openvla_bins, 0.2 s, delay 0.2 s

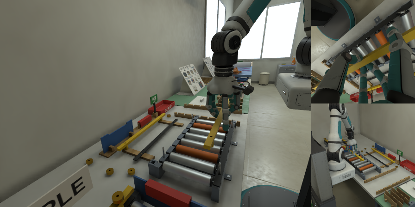R 245 41 577, 9 93 36, -86 -11 51, 13, tips 0 -15 146, 89 -29 145, 7 12 145, -7 12 145, -96 -31 143. Base. Camera 421, -8 -95 -31

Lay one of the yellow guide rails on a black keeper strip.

130 144 132 128 128 128 0 128 128 128 128 128 128 128 128 128 127 127 128 128 128 128 128 128 128
